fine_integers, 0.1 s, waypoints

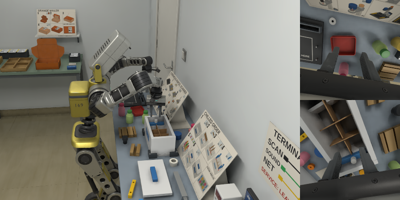R 375 -95 183, 1 0 -100, -98 20 -1, 40. L 370 260 195, 0 0 -100, 0 -100 0, 47. Base. Camera 90 -1598 1019, 15 89 -44, 99 -15 3
37527,-9537,18301,-19820,24303,-62,3984,36999,26029,19532,31408,-16,29,4674,0,0,0

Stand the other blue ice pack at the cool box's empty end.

35380,-18666,18119,-17067,26382,-46,3984,37031,25988,19542,31415,1,47,4674,-9,1,2
